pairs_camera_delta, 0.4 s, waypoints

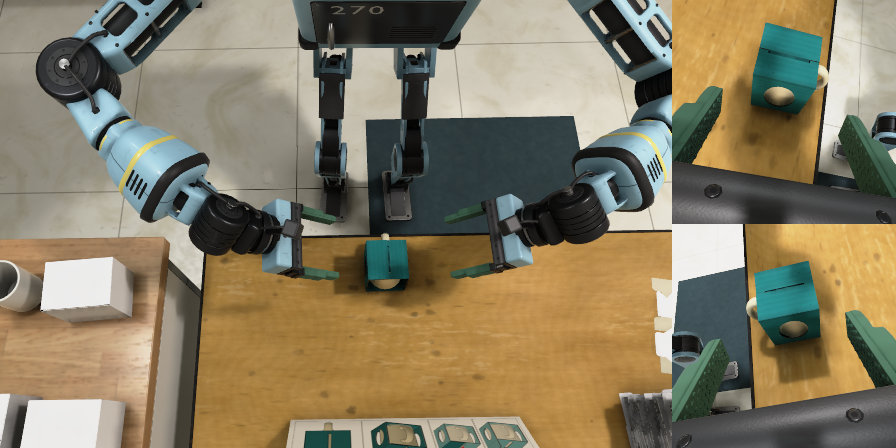R -12 39 931, 78 19 60, 5 94 -35, 90. L 209 38 945, -75 26 60, -4 -94 35, 90. Base. Camera 1819, -1 -35 -93

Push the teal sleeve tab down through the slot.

done
